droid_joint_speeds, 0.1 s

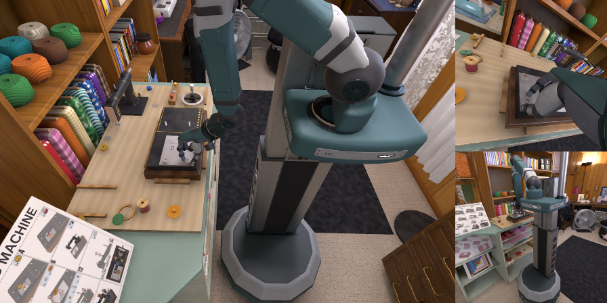R joints 101 49 141 -51 23, 20 -386 965, 20 -14 -97, -49 -87 3, 9, tips 14 31 124, 18 65 126, 7 45 63. Torso joints 838. Base. Camera 545 -262 1606, -66 1 -75, -2 100 2

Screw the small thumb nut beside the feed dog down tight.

[0.00, 0.00, 0.00, 0.00, 0.00, 0.81, 0.010, -0.020, 0.000, -0.010, 0.012, -0.010, 0.000, -0.010, 0.040, 0.000, 0.000, 0.000, 0.00]
